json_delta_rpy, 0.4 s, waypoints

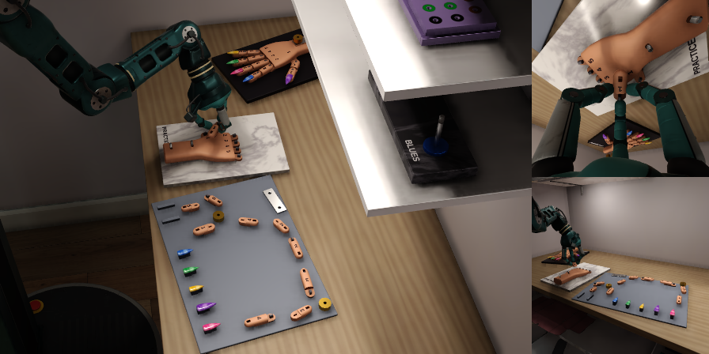R 465 209 79, 13 11 -99, -44 90 4, 21, tips 0 -20 152, 16 9 152, -16 9 152. Base. Camera 336 -1238 1389, 12 69 -72, 99 -16 0

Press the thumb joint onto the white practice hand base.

{"arm": {"position": {"x": -9.2, "y": 42.4, "z": -23.9}, "rotation": {"roll": 3.5, "pitch": -0.4, "yaw": -8.8}, "grip": 0.05, "thumb": {"thumb_x": 0.0, "thumb_y": 5.5, "thumb_z": -2.1}, "index": {"index_x": -5.0, "index_y": -7.0, "index_z": -3.4}, "middle": {"middle_x": 1.4, "middle_y": -1.9, "middle_z": -0.3}}, "base": {"forward": 0.2, "left": 0.0, "turn_left": 0.0}}
